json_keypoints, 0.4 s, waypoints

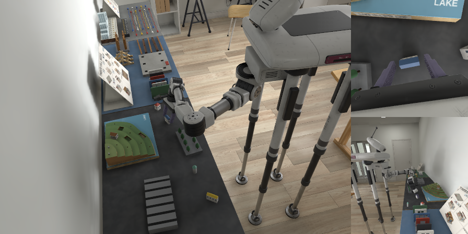R 653 -122 34, 31 15 -94, 44 -90 0, 68. Base. Camera 637 1021 1084, -2 -74 -68, -99 10 -8
{"arm": {"points": [616.5, -140.3, 146.9, 634.3, -82.7, 34.3, 672.6, -161.8, 34.1]}, "base": [0.0, 0.0, 0.000]}

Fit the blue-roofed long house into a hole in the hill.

{"arm": {"points": [616.0, -141.2, 147.0, 646.5, -109.8, 34.4, 659.2, -135.1, 34.3]}, "base": [-0.5, 0.1, 0.000]}
